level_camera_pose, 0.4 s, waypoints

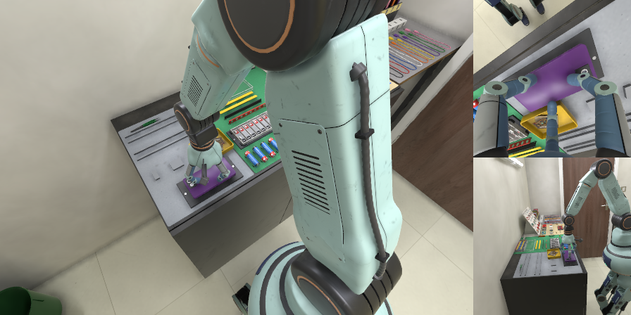R -85 598 359, 0 100 0, -90 0 43, 56, tips 0 -36 146, 31 18 146, -31 18 146. Camera 644, 0 82 57, 100 0 0
R479650340500600500410500543056t500500500i500500500m500500500

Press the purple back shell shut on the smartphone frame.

R479653339500600500410500543041t500507498i491495498m509495498
